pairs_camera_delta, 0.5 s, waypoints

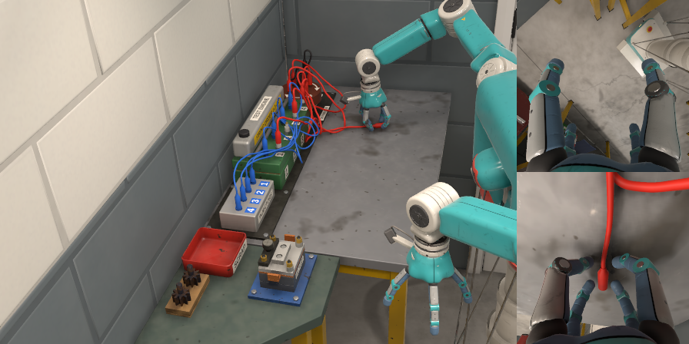R 374 -154 2105, 22 81 54, 66 -53 53, 39, tips 0 -26 123, 26 0 123, 0 26 123, -26 0 123. L 313 236 1224, 9 83 55, 4 -56 83, 126, tips 0 73 123, 73 0 123, 0 -73 123, -73 0 123. Base. Camera 1881, -9 -83 -55

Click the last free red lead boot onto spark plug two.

R: position x=+1 y=+3 z=+2 rotation rx=+0.0 ry=-0.1 rz=+0.2 grip=-5 thumb thumb_x=+0 thumb_y=+4 thumb_z=+0 index index_x=-4 index_y=+0 index_z=+0 middle middle_x=+0 middle_y=-3 middle_z=+0 ring ring_x=+4 ring_y=+0 ring_z=+0 | L: position x=+0 y=+0 z=+0
